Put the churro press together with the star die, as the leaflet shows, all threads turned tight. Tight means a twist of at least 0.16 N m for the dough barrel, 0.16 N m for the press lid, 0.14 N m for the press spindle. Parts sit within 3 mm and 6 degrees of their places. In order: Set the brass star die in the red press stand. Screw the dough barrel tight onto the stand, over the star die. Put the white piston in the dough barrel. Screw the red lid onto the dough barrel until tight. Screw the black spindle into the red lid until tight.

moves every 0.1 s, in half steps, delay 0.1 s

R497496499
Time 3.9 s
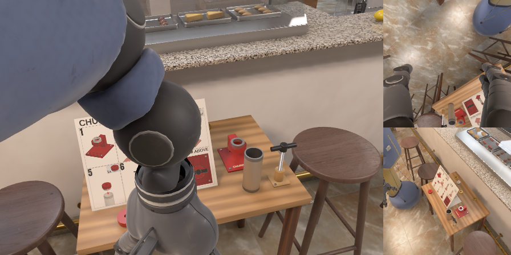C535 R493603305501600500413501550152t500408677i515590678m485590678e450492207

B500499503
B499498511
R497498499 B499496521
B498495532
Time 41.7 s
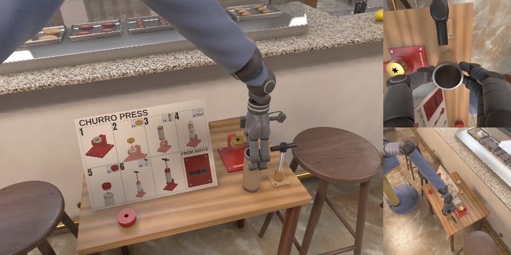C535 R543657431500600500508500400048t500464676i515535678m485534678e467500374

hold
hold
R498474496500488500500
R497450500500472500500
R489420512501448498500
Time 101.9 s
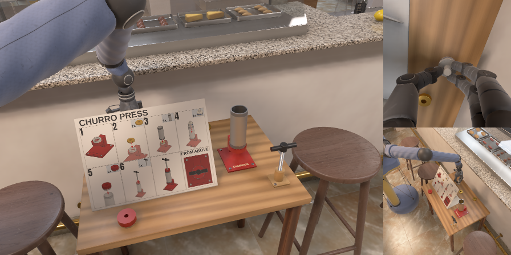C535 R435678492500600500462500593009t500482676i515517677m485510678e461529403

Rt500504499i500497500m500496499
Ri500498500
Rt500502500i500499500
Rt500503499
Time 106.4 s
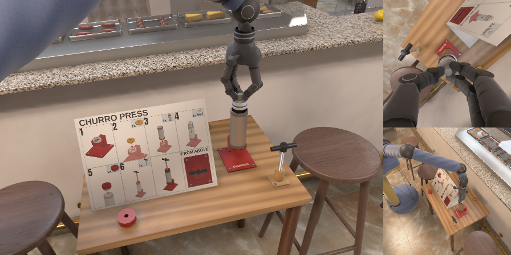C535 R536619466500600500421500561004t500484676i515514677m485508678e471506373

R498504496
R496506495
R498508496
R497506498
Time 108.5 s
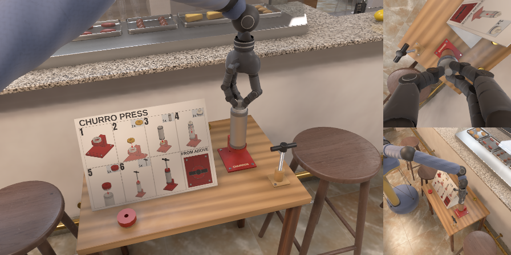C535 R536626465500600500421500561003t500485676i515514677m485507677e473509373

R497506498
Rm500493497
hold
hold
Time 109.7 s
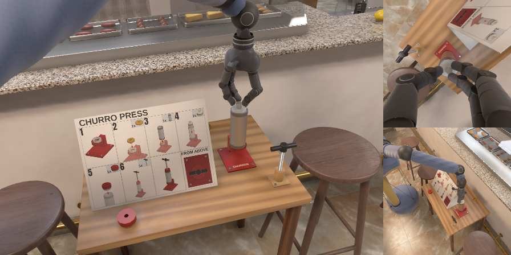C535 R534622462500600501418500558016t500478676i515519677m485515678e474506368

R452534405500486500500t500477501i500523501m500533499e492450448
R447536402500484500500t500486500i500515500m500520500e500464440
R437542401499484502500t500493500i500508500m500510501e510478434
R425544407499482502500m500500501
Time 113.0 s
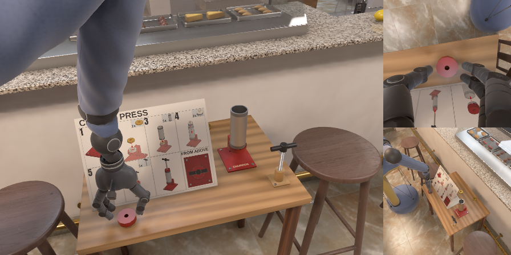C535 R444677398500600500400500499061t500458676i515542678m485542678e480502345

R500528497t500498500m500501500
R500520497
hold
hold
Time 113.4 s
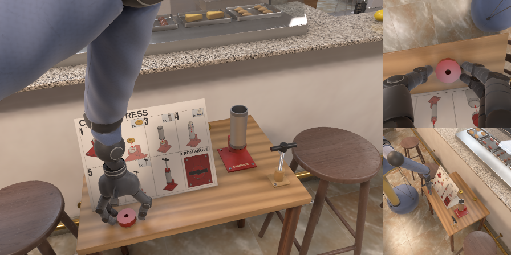C535 R444683398500600500400500499063t500456676i515542678m485542678e482507348

hold
hold
R498498499t500504500i500496500m500496500
Rt500505500i500495500m500495500
Rt500505500i500495500
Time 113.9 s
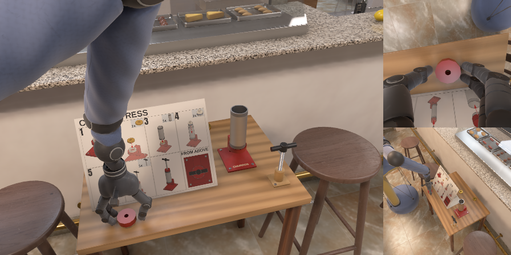C535 R444683398500600500400500499062t500457676i515542678m485542678e482507348

Rt500505500i500495500m500495500
Rt500505500i500495500m500495500
Rt500500501i500495500m500495500
Rt500499500i500499500m500495500
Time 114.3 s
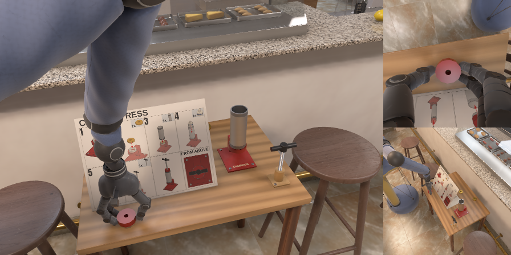C535 R444683398500600500400500499051t500463677i515536678m485536678e483508349

Rt500505499i500497499m500498499
R500498497t500511498i500495499m500496499
Rt500514496i500492498m500493498
Rm500492498
Rt500513497i500490498m500491498
Rt500512497
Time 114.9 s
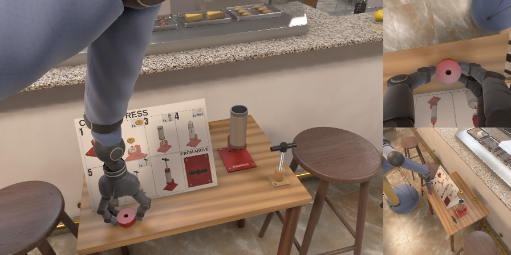C535 R444683398500600500400500499047t500465676i515535678m485535678e483508349

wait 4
R497496498
hold
hold
hold
R501472498500490500500
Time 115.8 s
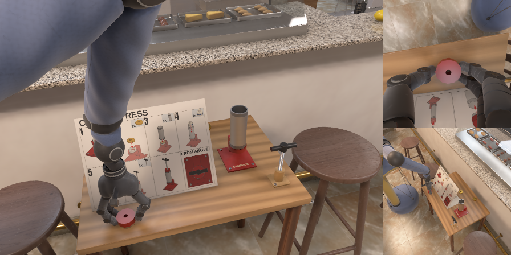C535 R444683398500600500400500499047t500465676i515535678m485534678e483508349

R506446502500476500500
R523416515501454498500
R543400533502436501500e457418467
R567406551502426501500
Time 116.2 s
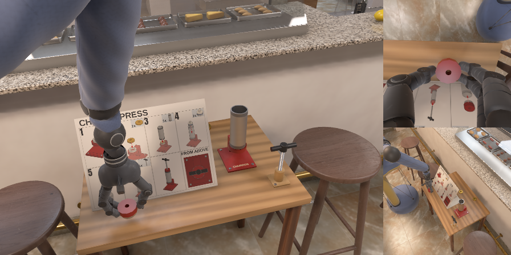C535 R449668402500600500405500468047t500465676i515535678m485535678e476493342

R586422563500424500500
R595432570500424500500
R597434571502422501500
R595432570503422500500e468472529
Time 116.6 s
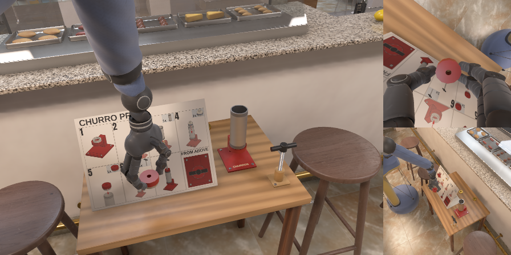C535 R466654415500600500432500426047t500465676i515535678m485534678e470485341

R595430567501422498500e464474541
R593430569501422498500e464480548
R592434568503424500500e467486553
R595432567503422500500
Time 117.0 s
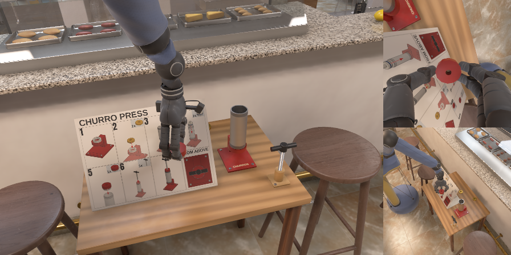C535 R486640430500600499484499401047t500465676i515535678m485534678e462478348

R596432566503422500500
R597432567503422500500
R596432568503424500500
R595432567501424498500
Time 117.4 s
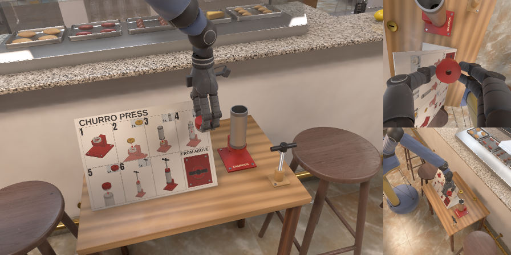C535 R510624447499600500547500412047t500465676i515535678m485534678e452476365

R594434564501424498500
R588442562503428500500
R579460555503436500500
R561498539504444498500
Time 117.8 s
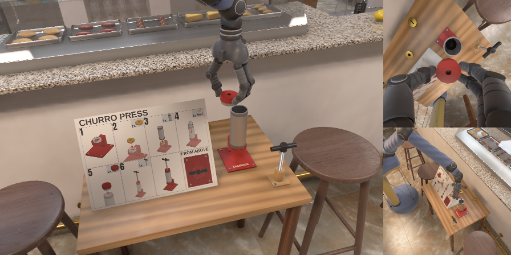C535 R528612462499600499586500449047t500465676i515535678m485534678e448482380

R540536523504454498500
R517550508503470500500
R503542500501486498500
R496524495501496498500
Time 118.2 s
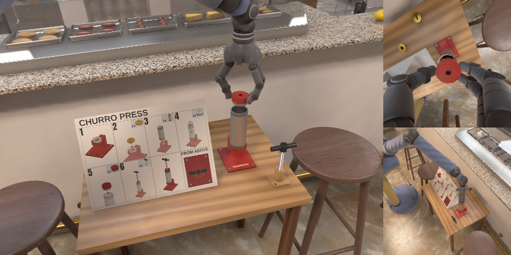C535 R534620466500600500596500471047t500465676i515535678m485534678e450489386

hold
hold
hold
hold
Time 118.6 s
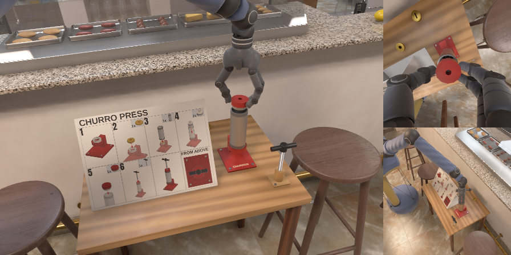C535 R534623465500600500596500471047t500465676i515535678m485534678e450490387

R498500499
R498504499
R497508498
R498508496
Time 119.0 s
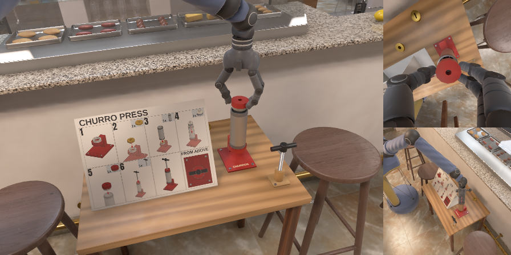C535 R534624465500600500596500471047t500465676i515535678m485534678e451491387

R498506496
R498506496
R497506498
R498494496
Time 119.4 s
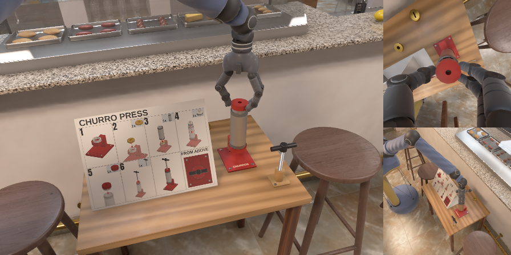C535 R534626465500600500596500471047t500465676i515535678m485534678e451492387

hold
hold
hold
hold
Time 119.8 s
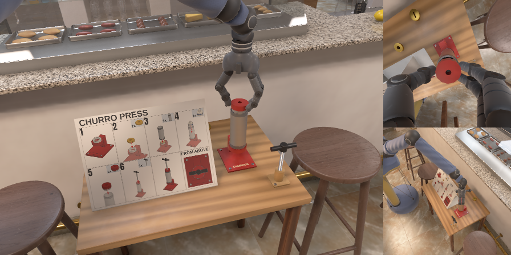C535 R534626465500600500596500471047t500465676i515535678m485534678e451492387

hold
R498496499500514500500
R500498500500534500500
R500498500500564500500
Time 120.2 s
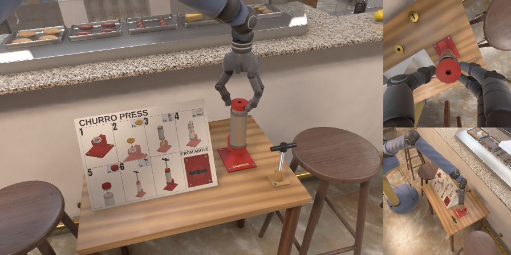C535 R534626465500600500593500464047t500465676i515534678m485534678e451492387

R500500500500590500500
R500498500500604500500
R500496500500606500500
R502498501498604499500
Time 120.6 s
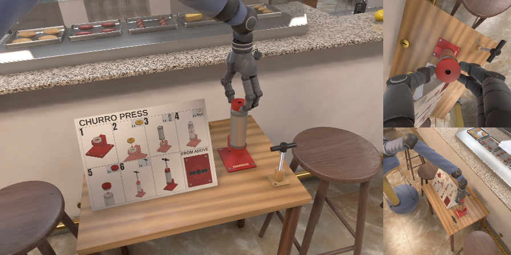C535 R534626466500600500551500414047t500464676i515534678m485533677e457494382

R502498501498606499500
R503496500500606497500
R503498500501604498500
R504496498500604500500
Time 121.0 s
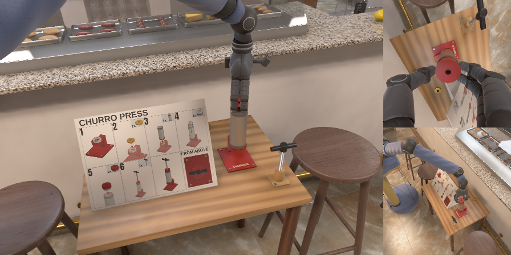C535 R535627466500600500475500403047t500464676i515534678m485533677e464499378

R504496498500606500500
R502496497498606499500
R502496497498604499500
R501496496498604499500
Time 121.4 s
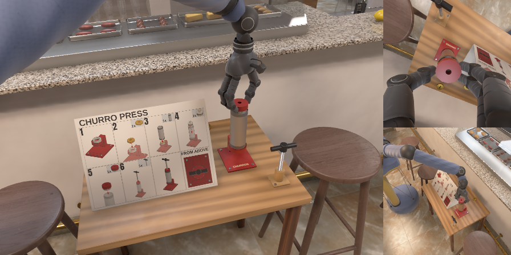C535 R535627466500600500414500449047t500465676i515535678m485534678e471507374

R502494494500604500500
R500494493500604500500
R499494494498606499500
R496492495498606499500
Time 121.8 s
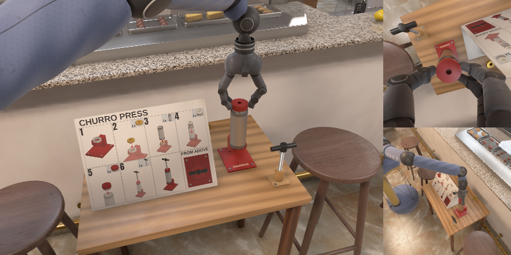C535 R536627465499600500403499524047t500465676i515536678m485534678e478516370

R496492495498604499500
R496492495498604499500
R495490496498604499500
R495490496500602497500
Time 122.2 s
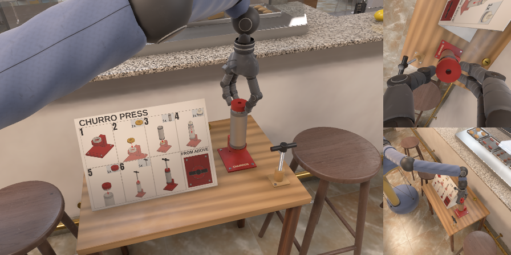C535 R536627465500600500449500586047t500465676i515535678m485534678e483525367

R495490496500600497500
R494490495500598500500
R492490497500596500500e498516519
R494488498500586500500e489490522
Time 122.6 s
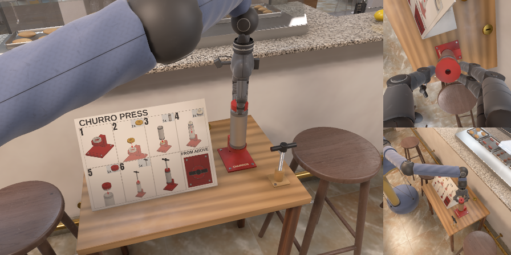C535 R535627464500600500520500598047t500464677i515534678m485533678e487532365

R494488498498574499500e480474523
R494488498500548500500e483478522
R494488498500520500500
hold
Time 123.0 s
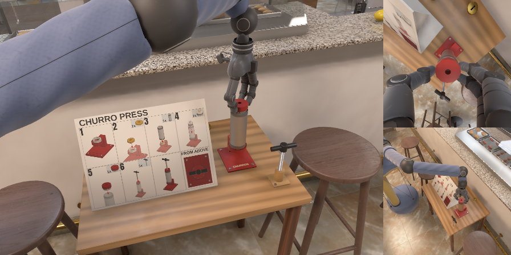C535 R535627464500600500562500579047t500464677i515534678m485533678e485528366

hold
R496496495500500500500
hold
R496494495
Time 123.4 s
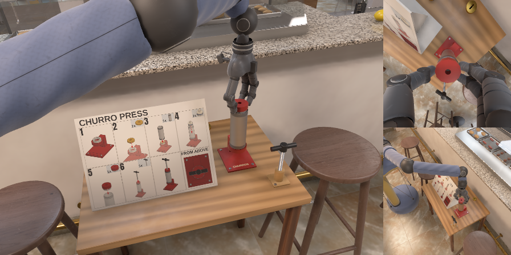C535 R535627464500600500563500578047t500464676i515534678m485533678e485528366

hold
R498496496500500500500
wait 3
R495492496500496500500t500511498i500492498m500494499
R494490498500492500500t500505499i500497499m500498499e488492519
R497490498502490501500t500499500i500501500m500501500e486484522
